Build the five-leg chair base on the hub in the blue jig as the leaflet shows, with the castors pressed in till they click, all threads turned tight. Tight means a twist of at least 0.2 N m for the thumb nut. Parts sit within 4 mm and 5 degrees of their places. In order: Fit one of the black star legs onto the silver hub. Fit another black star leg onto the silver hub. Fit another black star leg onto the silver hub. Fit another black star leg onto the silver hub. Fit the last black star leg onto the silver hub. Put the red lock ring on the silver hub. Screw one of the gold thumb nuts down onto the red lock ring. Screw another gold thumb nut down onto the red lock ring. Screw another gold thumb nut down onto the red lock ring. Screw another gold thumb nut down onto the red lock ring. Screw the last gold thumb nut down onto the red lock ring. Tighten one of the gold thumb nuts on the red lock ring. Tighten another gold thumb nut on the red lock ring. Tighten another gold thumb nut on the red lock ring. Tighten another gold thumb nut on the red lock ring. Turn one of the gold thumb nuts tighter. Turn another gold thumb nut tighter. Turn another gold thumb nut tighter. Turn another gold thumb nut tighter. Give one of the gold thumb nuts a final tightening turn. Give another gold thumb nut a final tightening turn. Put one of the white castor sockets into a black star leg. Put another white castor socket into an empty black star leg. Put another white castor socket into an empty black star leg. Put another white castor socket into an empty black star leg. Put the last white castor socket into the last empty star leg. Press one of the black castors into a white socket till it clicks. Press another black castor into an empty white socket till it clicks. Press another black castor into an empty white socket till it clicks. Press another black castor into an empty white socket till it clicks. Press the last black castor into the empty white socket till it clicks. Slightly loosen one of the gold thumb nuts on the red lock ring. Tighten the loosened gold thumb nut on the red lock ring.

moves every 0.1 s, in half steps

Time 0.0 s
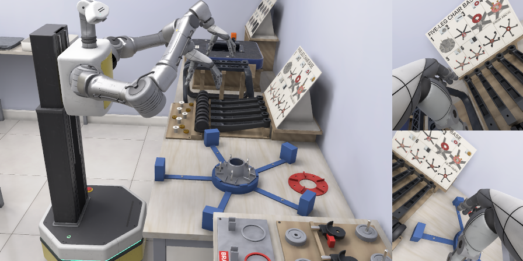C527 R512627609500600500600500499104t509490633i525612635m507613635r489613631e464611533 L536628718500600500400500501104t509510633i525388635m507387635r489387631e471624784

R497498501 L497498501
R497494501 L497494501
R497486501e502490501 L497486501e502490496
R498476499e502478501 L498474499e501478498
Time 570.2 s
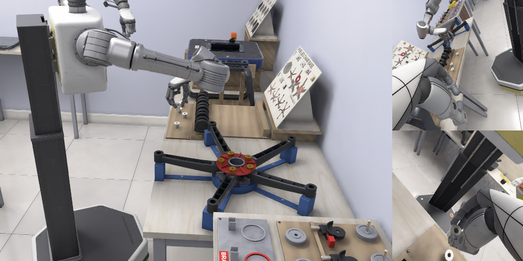C527 R489663642501600501404501471018t516533634i525567635m507569635r489545562e519605571 L411625779500600500447500585004t517464622i519434624m507453580r489457571e335551752

R563474418499472497500t502524492r500501498
R571492413499470497500t502524492
R572500412496468498500t502524492r500502499
R572500410497468496500t502524492
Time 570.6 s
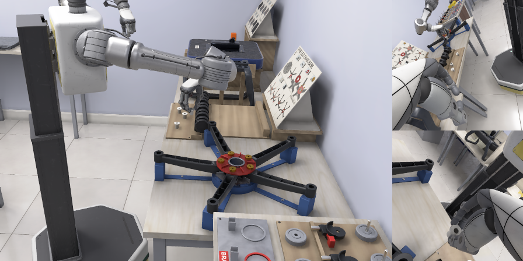C527 R504661624502600501413502450018t516533634i525567635m507568635r489546560e520599559 L411625779500600500447500585004t517464622i519434624m507453580r489457571e335551752

R572500410497468496500t502524492e502454451
R572500410497468496500t502524492e502440455
R572500410497468496500t502524492e498450458
R572500410500468496500t501524491e495448459
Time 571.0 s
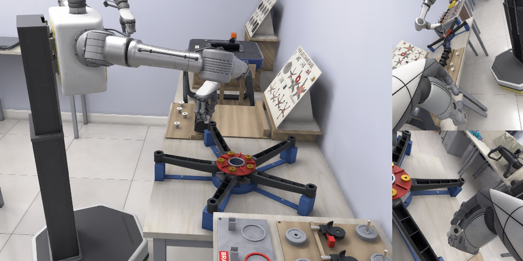C527 R520661605504600502427504432018t516533634i525566635m507568635r489547560e520588548 L411625779500600500447500585004t517464622i519434624m507453580r489457571e335552752

R572500410500468496500t501524491e492452457
R573500408500468496500t501524491e489466453
R573500408497468496500t501524492e488474452
R572498407498468495500t501524492 Le505502503
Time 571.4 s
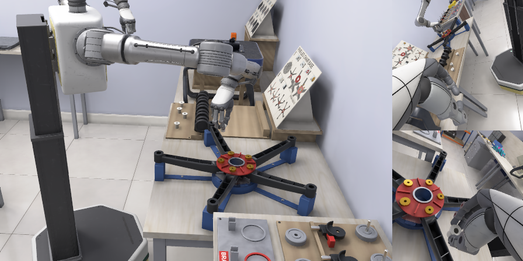C527 R536661587506600504445506417018t516533634i525566635m507568635r489547560e518580537 L411625779500600500447500585004t517464622i519434624m507453580r489457571e335551752

R572500407500468496500t501524492
R572502407500468496500t501524492
R573498408500468496500t501524491
R573500408500468496500t501524491i499490497e484480466
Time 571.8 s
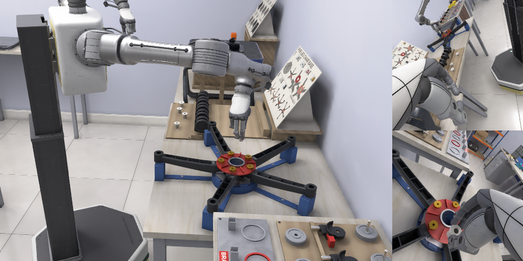C527 R552661568507600507466509406018t516533634i525566635m507568635r489547560e514576527 L411625779500600500447500585004t517464622i519434624m507453580r489457571e335551752

R572500410502468496500t501524491
R571500409502468496500t501524492
R572500407500468496500t501524492
R572500407500468496500t501523492
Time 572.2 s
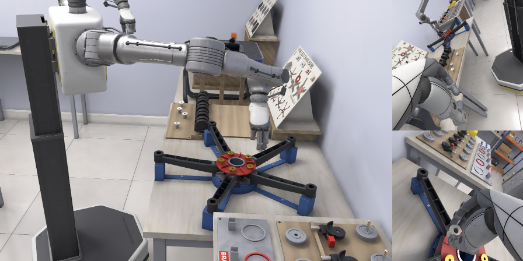C527 R567661550506599510489510401018t516533634i526567635m507569635r489547560e509573519 L411625779500600500447500585004t517464622i519434624m507453580r489457571e335551752

R572500407502468496500t501524492
R572500407502468496500t501524492
R573500408503468495500t501524492
R573500405503468495500t501524492
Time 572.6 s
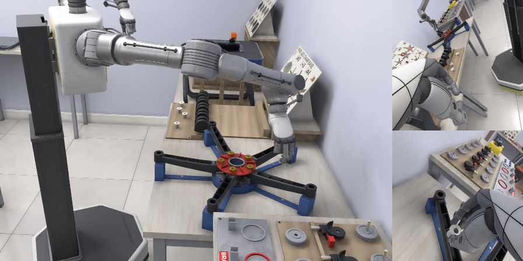C527 R583661531505599514513513402018t516533634i526566635m507569635r489547560e506574513 L411625779500600500447500585004t517464622i519434624m507453580r489457571e335551752

R571500409502468496500t501524492m499487495
R570500411502470496500t501524492
R563498418502472496500t501524492
R552500430500476496500t501524491
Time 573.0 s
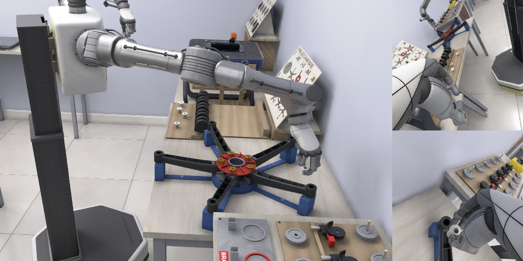C527 R596661516502599517532515406018t516533634i526567635m507569635r489547560e506578513 L411625779500600500447500585004t517464622i519434624m507453580r489457571e335551752

R537506450500484496500t501523491
R522510469500490496500t501523491
R509508484t501523491
Rt501523492
